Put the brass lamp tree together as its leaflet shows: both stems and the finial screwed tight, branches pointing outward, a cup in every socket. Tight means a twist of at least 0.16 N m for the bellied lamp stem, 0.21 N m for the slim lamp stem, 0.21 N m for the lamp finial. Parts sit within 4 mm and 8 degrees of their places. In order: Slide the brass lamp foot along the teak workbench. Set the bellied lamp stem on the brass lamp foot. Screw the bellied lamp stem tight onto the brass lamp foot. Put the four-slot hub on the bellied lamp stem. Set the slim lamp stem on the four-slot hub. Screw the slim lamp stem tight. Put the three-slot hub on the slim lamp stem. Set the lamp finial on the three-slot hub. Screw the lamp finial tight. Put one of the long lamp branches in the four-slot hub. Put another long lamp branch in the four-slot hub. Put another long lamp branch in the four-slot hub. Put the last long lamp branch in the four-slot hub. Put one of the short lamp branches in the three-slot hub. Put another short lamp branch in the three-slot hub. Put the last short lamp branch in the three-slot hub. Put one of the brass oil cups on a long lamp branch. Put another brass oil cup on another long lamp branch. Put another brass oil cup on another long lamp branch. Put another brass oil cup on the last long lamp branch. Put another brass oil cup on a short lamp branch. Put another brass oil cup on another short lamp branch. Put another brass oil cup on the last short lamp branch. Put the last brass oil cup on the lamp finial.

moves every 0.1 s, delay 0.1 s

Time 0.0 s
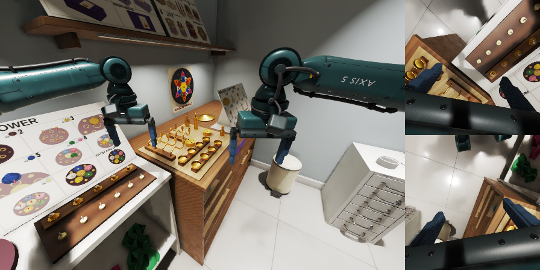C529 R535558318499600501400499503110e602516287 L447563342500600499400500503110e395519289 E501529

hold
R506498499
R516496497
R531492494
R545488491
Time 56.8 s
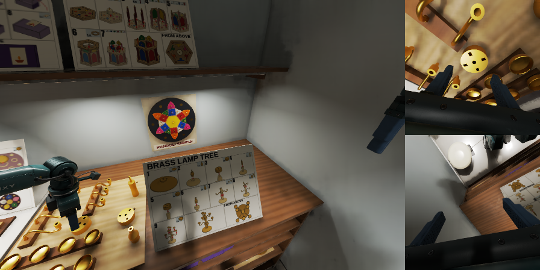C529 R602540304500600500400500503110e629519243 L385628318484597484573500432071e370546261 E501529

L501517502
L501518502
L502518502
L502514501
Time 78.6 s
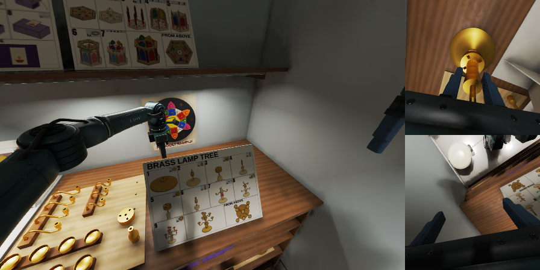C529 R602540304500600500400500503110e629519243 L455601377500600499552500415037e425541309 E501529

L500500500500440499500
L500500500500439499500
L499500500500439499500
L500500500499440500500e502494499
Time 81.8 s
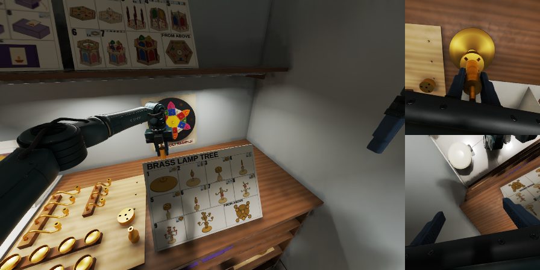C529 R602540304500600500400500503110e629519243 L455601377500600499600500495027e425541309 E501529

L500500499501561501500
L500500499500561501500
L499500499500561501500
L499500499501560501500
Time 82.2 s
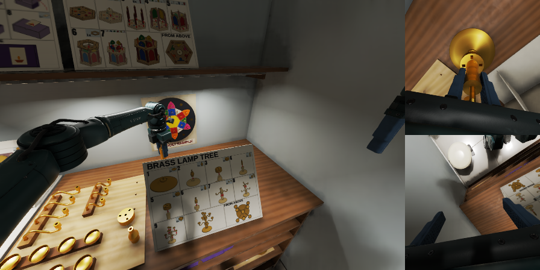C529 R602540304500600500400500503110e629519243 L455601377500600499560499420027e425542309 E501529

L499500500501561501500e499498500
L499500500501561501500
L499500500501561500500
L499500500501560500500
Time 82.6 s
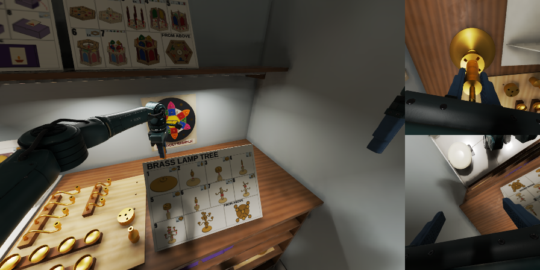C529 R602540304500600500400500503110e629519243 L455601377500600499477499403027e425541309 E501529

L499500500501561500500
L499500500501561500500
L499500500501560500500
L499500501501561500500
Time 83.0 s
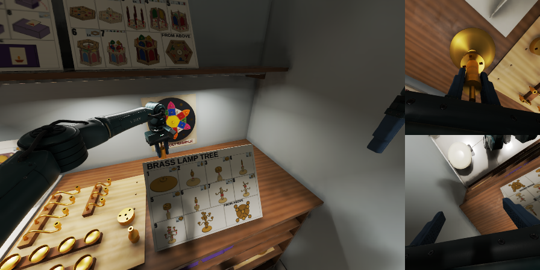C529 R602540304500600500400500503110e629519243 L455601377500600499416499445027e424542309 E501529

L499500501501558500500
L499500501501536500500
L499500501501514500500
hold
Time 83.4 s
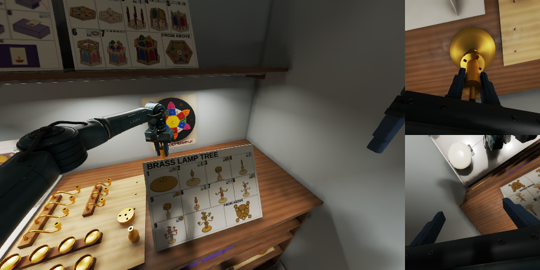C529 R602540304500600500400500503110e629519243 L455601377500600500402500518027e424543309 E501529

L499500500500500500500
hold
hold
L499500500500499500510
hold
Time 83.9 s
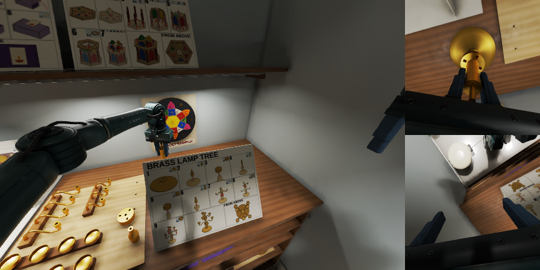C529 R602540304500600500400500503110e629519243 L455601377500600500402500520027e423543309 E501529

hold
hold
L501500500500496500500
L501500500500476500500
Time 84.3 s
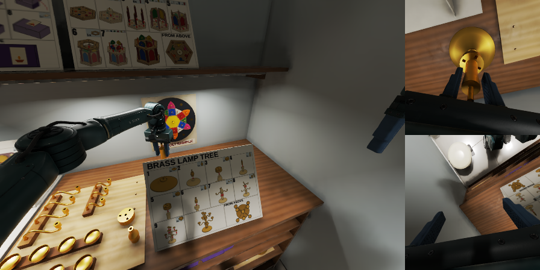C529 R602540304500600500400500503110e629519243 L454601377500600500402500519037e423543308 E501529

L501500500500454500500
L501500500500442499500
L500500500500439499500
L500500500499439499500e502496500
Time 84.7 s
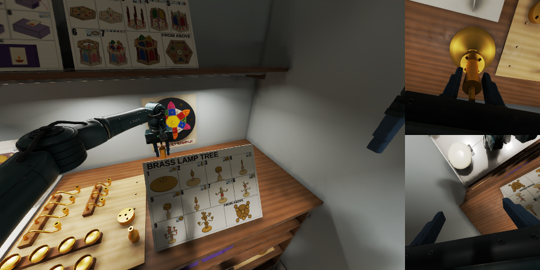C529 R602540304500600500400500503110e629519243 L455601377500600501406500465037e424542309 E501529

L500499500499439499500
L500499501500440500500
L500500500500439500500
L501500500500439500500
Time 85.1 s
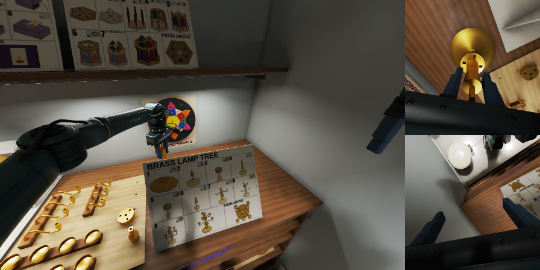C529 R602541304500600500400500503110e629520243 L455601377500600500467500406037e424542309 E501529

L500500500500439499500
L500501500500440499500
L500501500500440499500
L500500500499439500500
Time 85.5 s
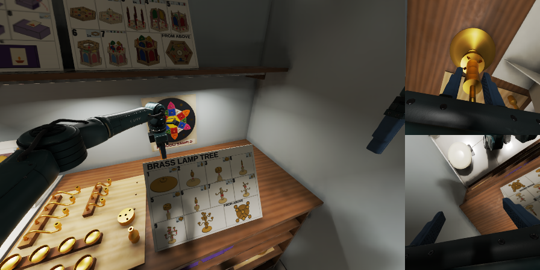C529 R602541304500600500400500503110e629520243 L455601377500600500552500414037e424541309 E501529

L500500501499439500500
L500500501500440500500
L500500500500440499500
L499499500500439499500
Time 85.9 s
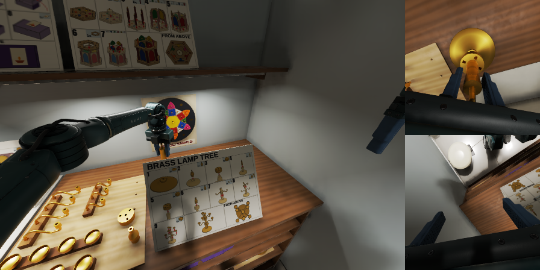C529 R602541304500600500400500503110e629519243 L455601378500600500600500495037e425541309 E501529

L500500500500439500500e501495500
L500500500500440500500
L500500500500440499500
L499500500500439499500
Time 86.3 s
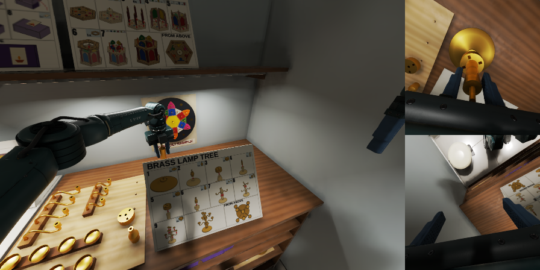C529 R602540304500600500400500503110e629519243 L455601378500600500575500566037e425539309 E501529

L499500500499439499500
L500500500499439499500
L500500499499440500500
L500500499500439500500
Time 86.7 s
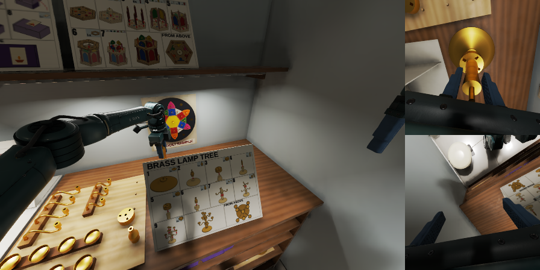C529 R602540304500600500400500503110e629519243 L454601378501600500487500599037e425539309 E501529

L500500500500443500500
L500500500500464500500
L500500500500486500463
hold
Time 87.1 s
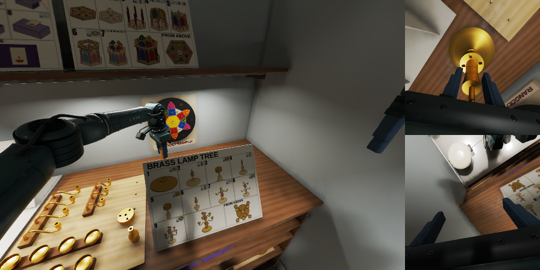C529 R602540304500600500400500503110e629519243 L454601377500600501431499572037e425538309 E501529

hold
hold
L499500500500504500500
L499500500500524500500
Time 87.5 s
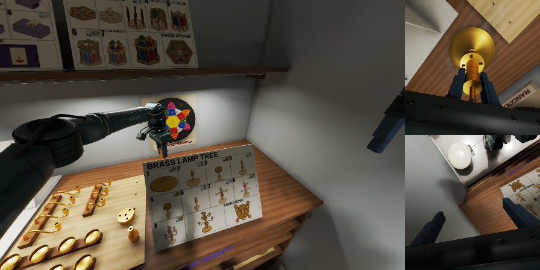C529 R602540304500600500400500503110e629519243 L455601377500600501429499571027e424538308 E501529

L500500501500546500500
L500500501500558500500
L500500501500560500500
L500500501500560501500
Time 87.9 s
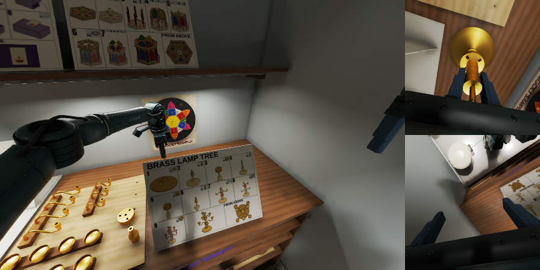C529 R602540304500600500400500503110e629519243 L455601377500600500477500597027e424539309 E501529

L500500501501561501500
L500500500501561501500
L500500500501561500500
L500500500501561500500
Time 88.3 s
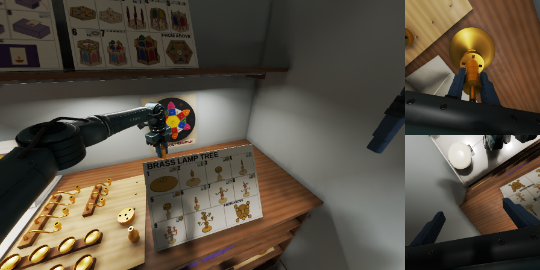C529 R602540304500600500400500503110e629519243 L455601377500600500560500580027e425540309 E501529

L500500500500561500500
L500500500501561500500
L500500500501561500500e500499501
L500500500500561501500
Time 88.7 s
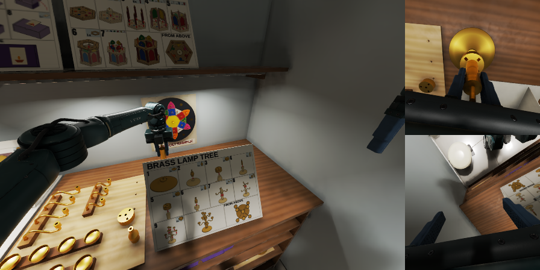C529 R602540304500600500400500503110e629519243 L455601378500600500600500506027e425541309 E501529

L500500499500561501500
L500500499501560501500
L500500499501561501500
L499500499501561501500
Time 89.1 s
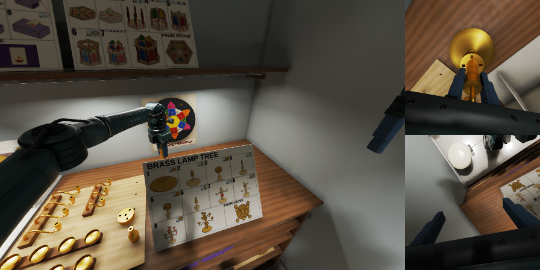C529 R602540304500600500400500503110e629519243 L455601377500600499569500427027e425541309 E501529

L499500500501560501500
L499500500501560501500
L499500500501561501500
L499500500501561501500
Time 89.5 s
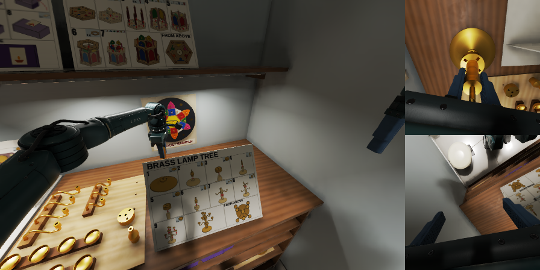C529 R602540304500600500400500503110e629519243 L455601377500600499488499401027e425542309 E501529

L499500500501560500500
L499500500501560500500
L499500500501561500500
L499500500501561500500
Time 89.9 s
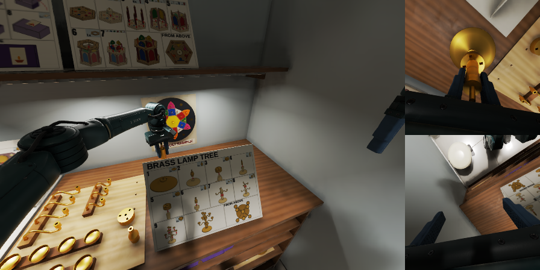C529 R602540304500600500400500503110e629519243 L455601377499600500416499445027e424543309 E501529

L499500500500556500500
L499500500500536500500
L499499500500514500500
hold
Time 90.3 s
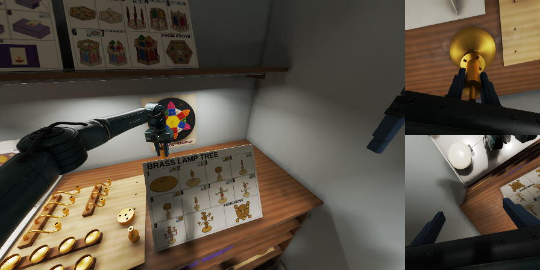C529 R602540304500600500400500503110e629519243 L455601377500600500401500517027e424543309 E501529

hold
L499499500500500500510
hold
L500500500
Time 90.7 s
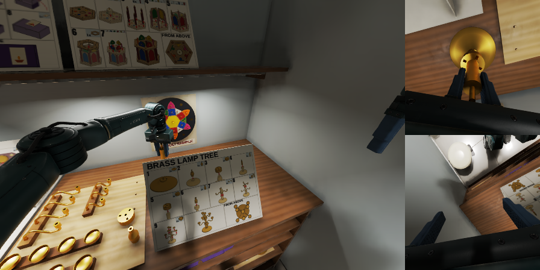C529 R602540304500600500400500503110e629519243 L454601377500600500402500519031e424543309 E501529

hold
L501501500500496500500
L500500500500476500500
L500500500500456500500e501495500
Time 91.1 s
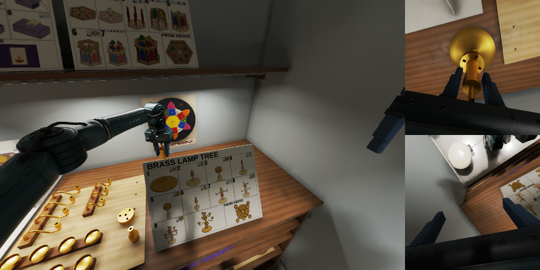C529 R602540304500600500400500503110e629519243 L454601377500600500401500517037e424543309 E501529

L501500500500444500500
L501499500500442499500
L500500500500442499500
L500500500500442499500
